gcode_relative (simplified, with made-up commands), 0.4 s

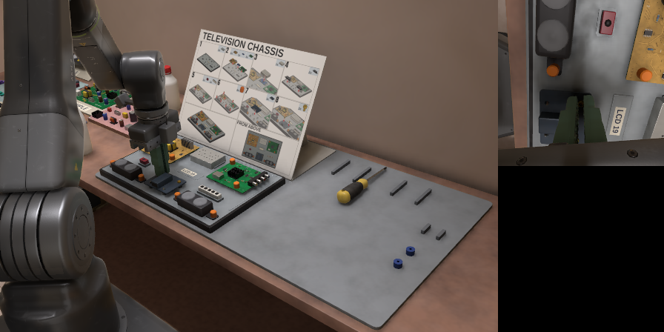R 450 260 750, 0 0 -100, 98 20 0, 6. Base. Camera -167 -620 1355, 61 61 -50, 68 -73 -7

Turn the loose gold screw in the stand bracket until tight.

G91 G1 X0.0 Y0.0 Z0.0 A-0.1 B0.0 C-18.7 S0.0
